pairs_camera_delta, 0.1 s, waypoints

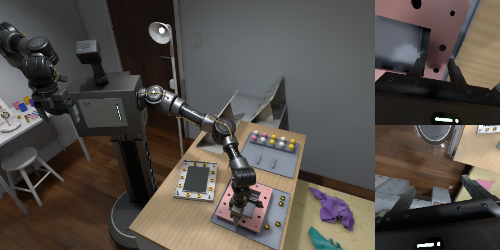R -481 -20 912, 6 81 59, 100 -4 -5, 110. L 244 449 1154, 5 81 58, -47 53 -70, 51. Base. Camera 1100, -6 -81 -59

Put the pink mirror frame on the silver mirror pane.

R: position x=-2 y=-2 z=+1 rotation rx=-0.1 ry=+0.0 rz=-0.1 | L: position x=-53 y=-50 z=-11 rotation rx=+0.6 ry=+0.2 rz=-0.1 grip=-10 | base forward=+0 left=+0 turn_left=+0.0
